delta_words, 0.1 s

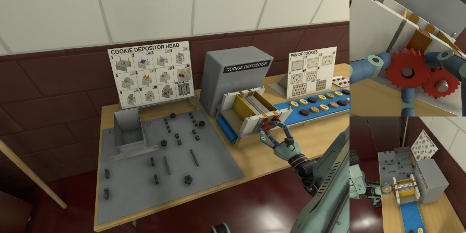R 411 508 435, -29 0 96, 96 0 29, 45, tips 0 -30 145, 26 15 146, -26 15 145. Base. Camera 1437, 0 70 71, 100 0 0

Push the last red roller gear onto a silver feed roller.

R left 3 away 7 close 15t500530485i463478475m537479476 B500500500
